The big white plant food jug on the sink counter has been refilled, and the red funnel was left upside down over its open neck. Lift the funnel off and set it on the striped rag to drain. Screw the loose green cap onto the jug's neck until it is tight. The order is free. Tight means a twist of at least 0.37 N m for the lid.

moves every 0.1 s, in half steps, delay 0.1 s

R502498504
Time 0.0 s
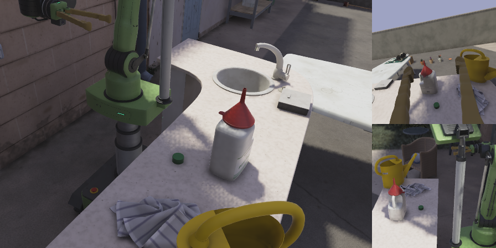C534 R440577501593507464464496407096e450536645

R515504503501500502500
R538514499503500505495
R566524496503500510500
R588534495505502513500
R603542496506502515500
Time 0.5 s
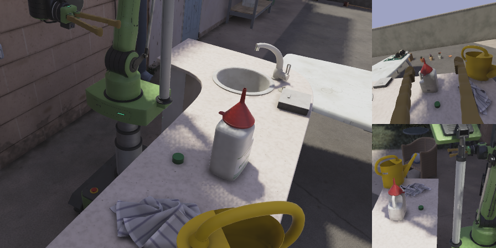C534 R453582499592514464464497407091e450538651

R607542496506502515492
R608544493509502516500
R611544494509502516500
R611544494507502517500
R611544494507502517493
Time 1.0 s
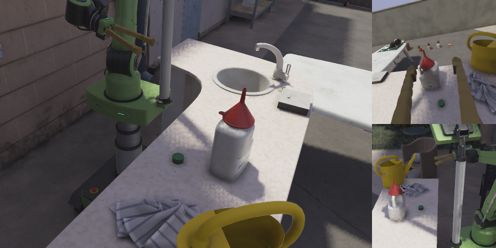C534 R482595497589529465464498407083e440539660

R611544494507502517500
R610544492506502515500
R608542493508502514500
R610544492509502516488
R613544493507502517500
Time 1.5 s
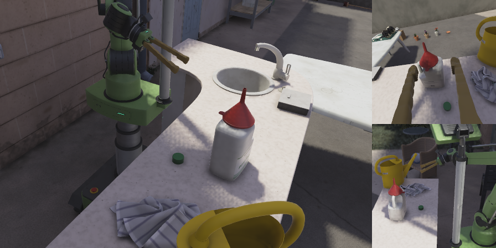C534 R511607495583544466463499407072e429537653

R610544492507502517500
R608544493508502514500
R604542493508502514500
R585534497507500512500
R560524497505500509500
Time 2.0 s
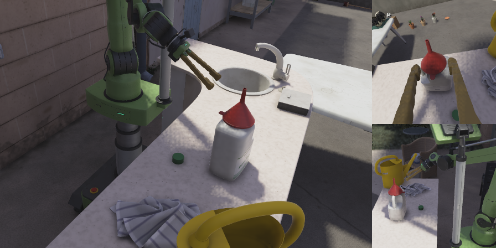C534 R538618493576557468462500408064e429534635

R536514499503500505500
hold
hold
hold
hold
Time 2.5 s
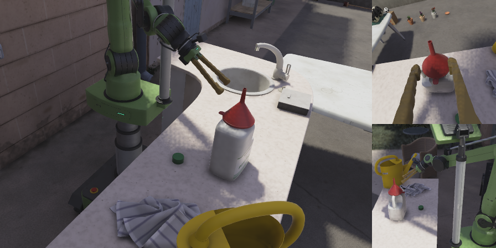C534 R543620493575559469462500408064e430534632

hold
R505498504
hold
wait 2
R526504493
R549512482500500500481
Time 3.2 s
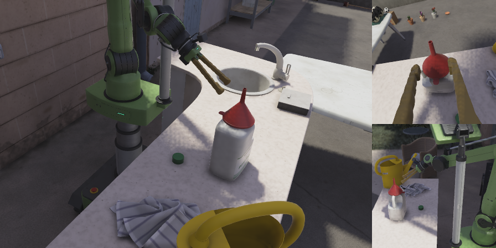C534 R545620492575559469462500408064e431534630

R566516475
R567514477500500500470
R559514479
R548512483
R527504492
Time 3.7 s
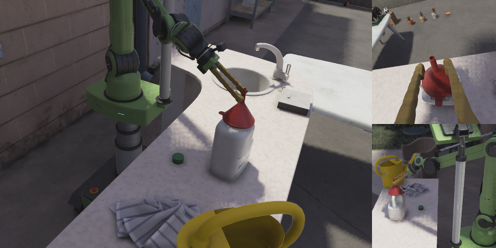C534 R560625486575559469462500408035e440533617

hold
hold
R500498504500500500473
R502500504
R503500501
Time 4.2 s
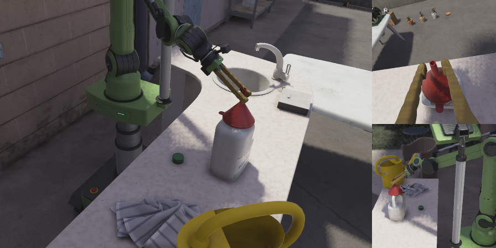C534 R561625485575559469462500408032e440533616

hold
hold
hold
hold
hold
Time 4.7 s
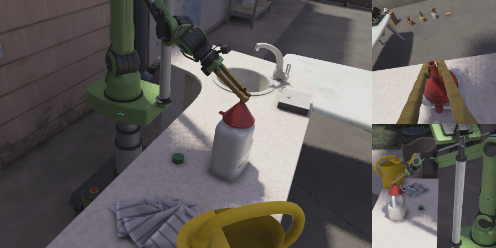C534 R562625485575559469462500408012e440534615

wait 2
R502472504
R498446501
R486430496
R472426483499502498500
R444444465499506498500
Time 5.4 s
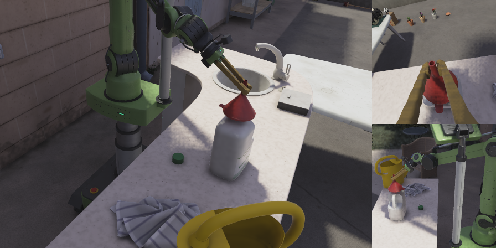C534 R559613484574559469462500408012e437533620

R417468449497508499500
R405488440497508499500
R400498439498508501500
R402504438500510500500
R400502439500510500500
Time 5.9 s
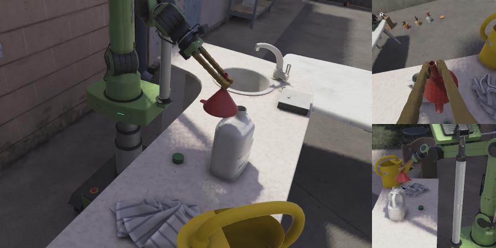C534 R536608469573558464456500410012e436533621

R401502440499508503500
R404504437499508503500
R407512430498510501500
R412524427498510501500
R428542423500510500500
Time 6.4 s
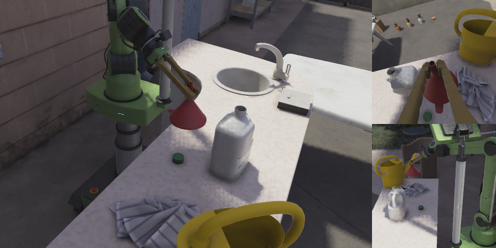C534 R509610451571557459449500414012e438534613

R447558420500510500500
R470572421499510503500
R489582426499510503500
R507590430501510502500
R515592432501510502500
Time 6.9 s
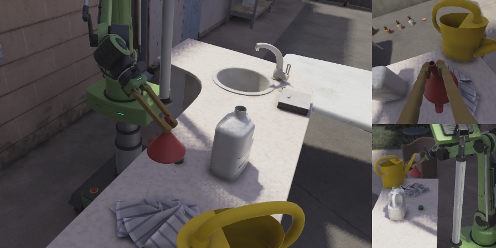C534 R499629429567557453442500418012e441538589

R520590437499508503500
R519582444498508501500
R515562457
R510540472501504502500
R505518488501502502500
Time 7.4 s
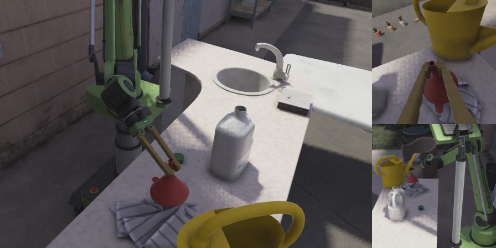C534 R504650413564557449437500422012e445545570

hold
hold
hold
R502498504
hold
hold
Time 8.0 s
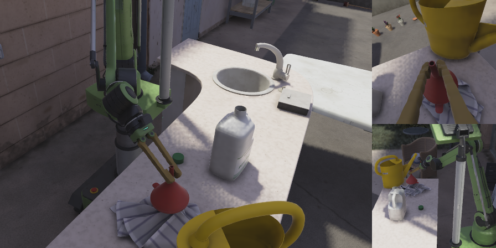C534 R504652413563557448437500422012e445545569

R501496502
hold
hold
hold
R502518504
R502542504
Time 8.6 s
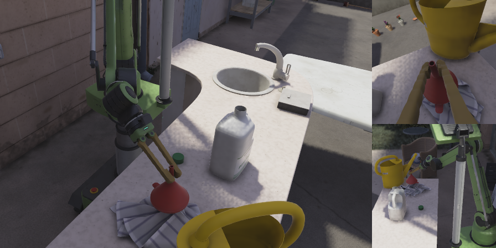C534 R504653413563557448437500422012e445545568

R501556502
R500558500
R501548502
R501538502
R501528502
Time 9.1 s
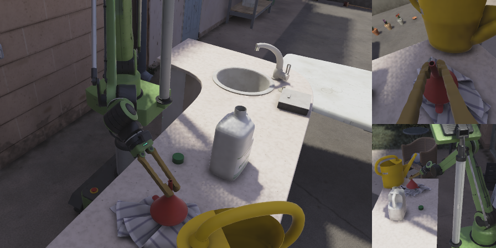C534 R504667413564557448437500422012e446550560

R501524502500500500527
R501514502
R501504502
R501500502
hold
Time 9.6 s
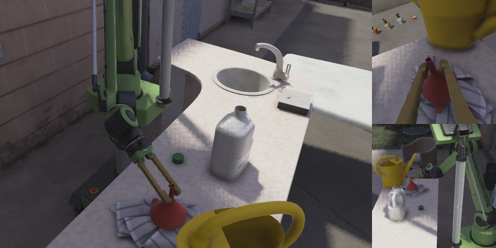C534 R504671413564557448437500422036e447551558

hold
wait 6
R502498499
hold
R501498502
hold
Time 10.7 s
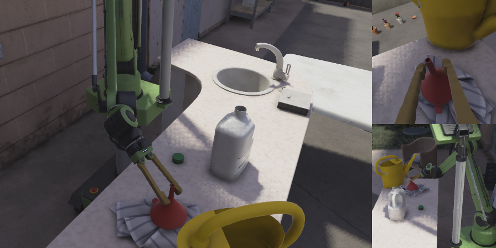C534 R504671412564557448437500422040e447551558

R500494504500500500510
R487476514
R472456527500500500528
R463442545499498503500
R468442554494494510519
R483462553483478528500
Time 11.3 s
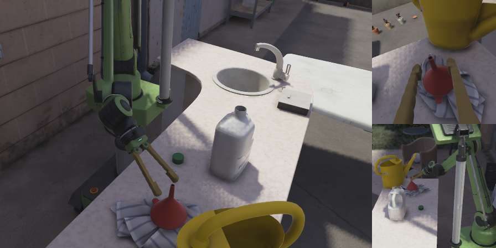C534 R498662419563558449438498422067e443544571

R500488541471460548507
R509508534470450558500
R516512537470448558506
R518516540471444555500
R522520540474442553506
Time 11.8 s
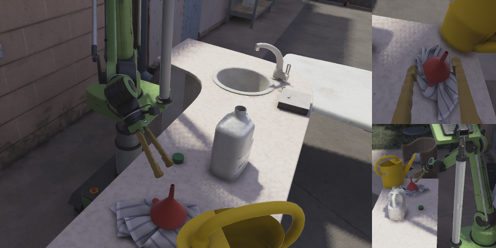C534 R498661430553572455483457411083e444541579

R521522546479440553500
R520524553481438552508
R519528563483434548500
R518532570487432546500
R516530571489432542500
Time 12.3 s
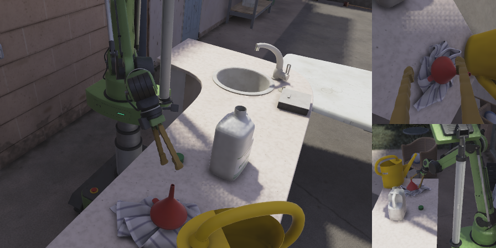C534 R503669445538586467556450434095e448540584

R513528570491430542500
R511528569494428540500
R512528567498426538500
R511528569499424535500
R510528572502424533500
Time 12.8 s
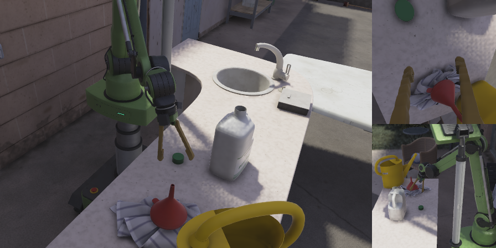C534 R506677463522596480597476491095e451539587

R508530578506422531500
R508532578508422527500
R507530579511426524500
R507528576511432519500
R507522558510448515500
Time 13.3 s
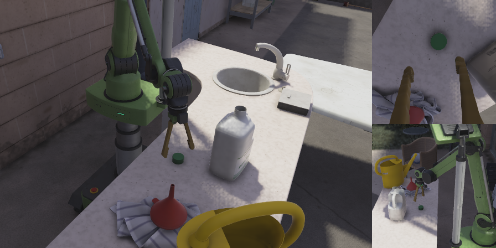C534 R508686483505600494581499558095e455539588

R503514539509466509500
R502508520506482503500
hold
hold
hold
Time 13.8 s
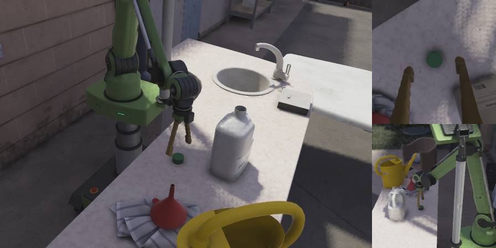C534 R508689490500600500566500575095e456540587

R502514504500500500494
R502534504500500500475
R504544503
R502544504500500500465
R502538504
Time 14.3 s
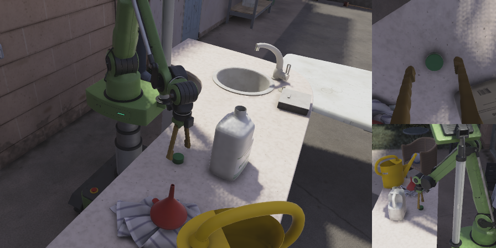C534 R508696491500600500566500575081e460542582

R501530502498500501460
R501516502498500501460
R502506504501500502460
R501500502501500502460
R503500501500500500490
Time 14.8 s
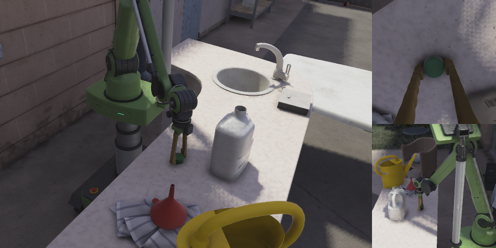C534 R508702491500600500566500575047e462544578

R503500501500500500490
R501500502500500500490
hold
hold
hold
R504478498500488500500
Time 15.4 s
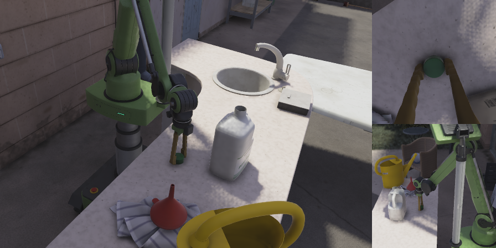C534 R509702491500600500566500575046e462544578

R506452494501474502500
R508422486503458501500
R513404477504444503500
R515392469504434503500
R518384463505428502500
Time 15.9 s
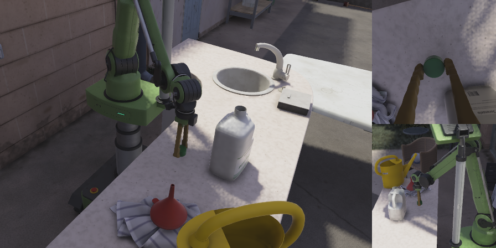C534 R510684487498600502535499594047e457540587

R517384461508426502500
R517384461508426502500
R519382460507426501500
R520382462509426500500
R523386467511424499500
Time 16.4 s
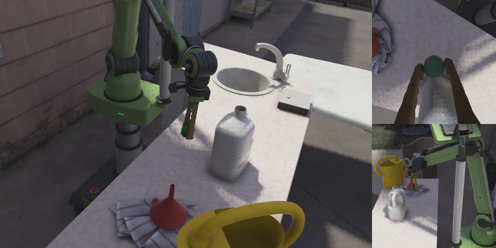C534 R515652475493600507467491594047e456539588

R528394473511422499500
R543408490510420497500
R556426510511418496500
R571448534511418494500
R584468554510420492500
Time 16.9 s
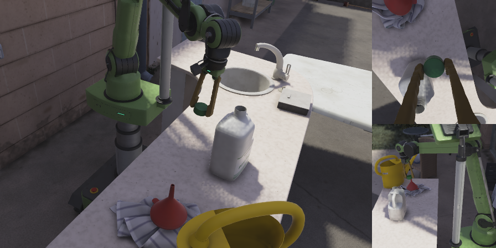C534 R526628473488599511412485546046e460541586

R593486570509422491500
R595498578509428491500
R589502574509434491500
R580502566510442492500
R560502551508456493500
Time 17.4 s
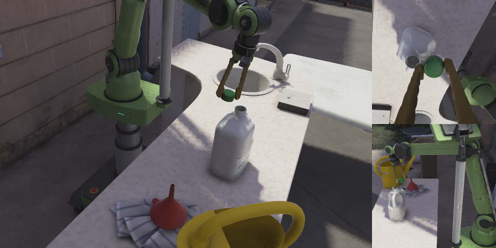C534 R550626491488599510403490478046e466541591

R539502533504472495500
R517500518503486496500
hold
hold
R501498502
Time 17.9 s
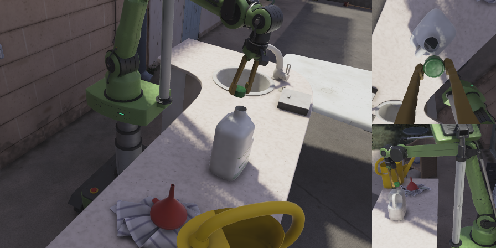C534 R556626497489599511408494460046e467541592

R502500499
R507508487495500496500
R509518475490500490500
R511524466485502485500
R511524466485500485500
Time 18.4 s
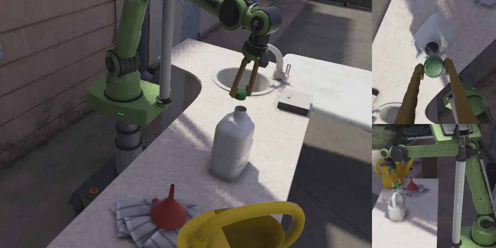C534 R558629493494600506408497461046e466541592

R509520475488500491500
R504518486
R503514496
R503514501
R502512504
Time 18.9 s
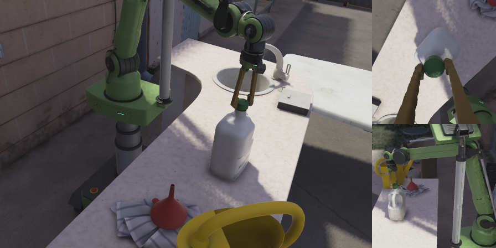C534 R559634488500600500408500461046e466541591

R502512504
hold
hold
hold
hold
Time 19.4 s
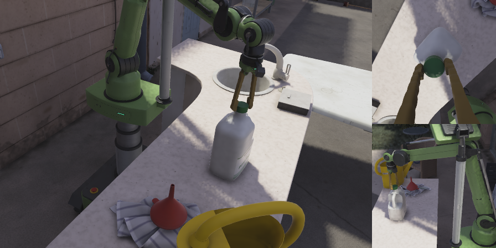C534 R559636488500600500408500461046e466541591

R501506502
R501514502
R501516502
R502514504500506500500
R502508504500532500500
R504506503500564500500
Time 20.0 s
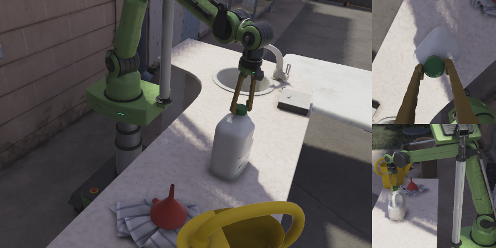C534 R559639488500600500406500466046e467541590

R504506503500584500500
R504506503500592500500
R504506503500594500500
R504506503500596500500
R504506503500596500500
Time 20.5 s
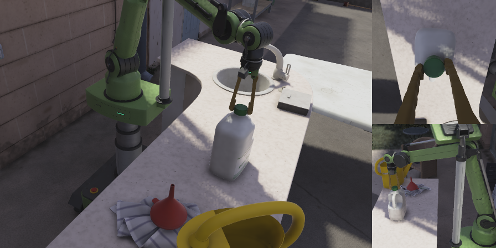C534 R559639488500600500410500543046e467541590

R504506503500596500500
R504506503500594500500
R504506503500594500500
R504506503500596500500
R504506503500596500500
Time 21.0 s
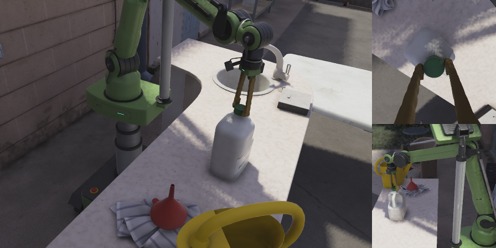C534 R559639488500600500475500597046e467541590

R504506503500596500500
R504506503500594500500
R504506503500594500500
R504506503500596500500
R504506503500594500500
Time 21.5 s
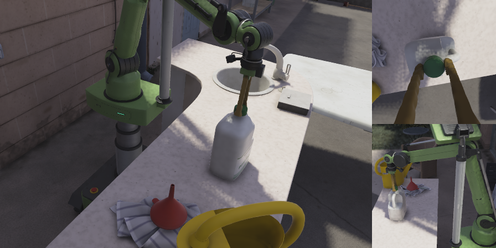C534 R559639488500600500559500581046e467541590

R504506503500594500500
R503506501500596500500
R503506501500596500500
R503506501500594500500
R503506501500594500500
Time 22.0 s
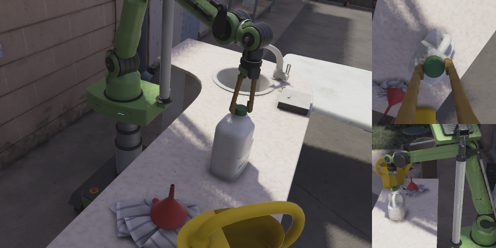C534 R559640488500600500600500506046e467541590

R503506501500596500500
R503506501500596500500
R503506501500592500500
R504506503500592500500
R504506503500580500500
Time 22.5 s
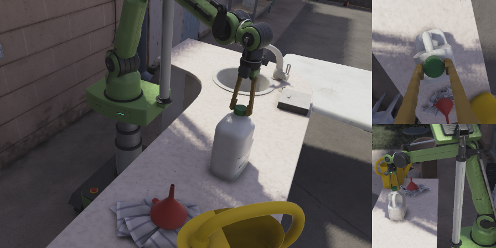C534 R559640488500600500569500427046e467541590

R504506503500564500500
R503506501500550500500
R501506502500540500500
R501506502500526500500
hold
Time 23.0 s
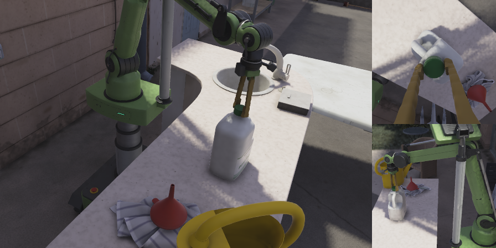C534 R559640488500600500529500404046e467541590

hold
R501502502500506500510
R501500502500506500514
R501498502
hold
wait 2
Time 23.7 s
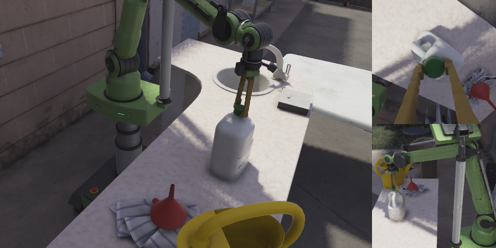C534 R559640488500600500527500404047e467541590

hold
hold
hold
R502496504500500500511
R503480501
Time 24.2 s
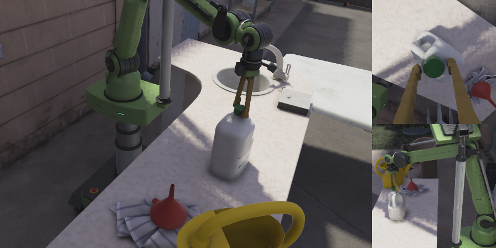C534 R559640488500600500525500403061e467541590

R502460499498500501523
R499442494
R494432485500500500520
R484434467
R476444456
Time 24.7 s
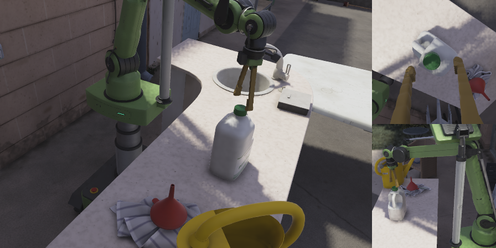C534 R558626485500600500525500403095e465541590

R479460461
R487474475
R494488489
hold
hold
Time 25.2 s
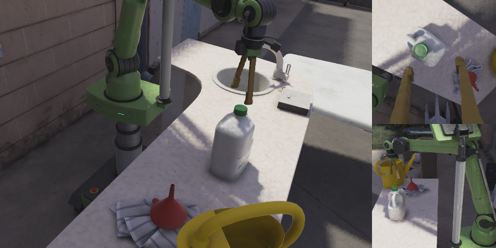C534 R554619477500600500525500403095e465541588

hold
hold
hold
hold
hold
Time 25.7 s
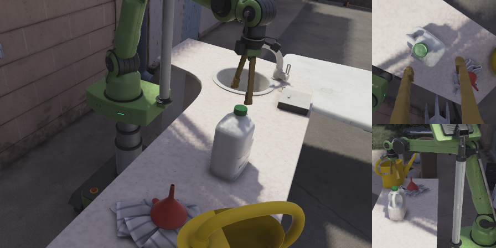C534 R554619477500600500525500403095e465541588

hold
hold
hold
hold
hold
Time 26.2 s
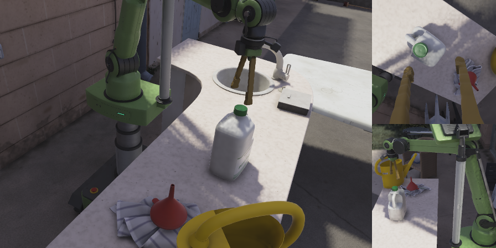C534 R554619477500600500525500403095e465541588

done
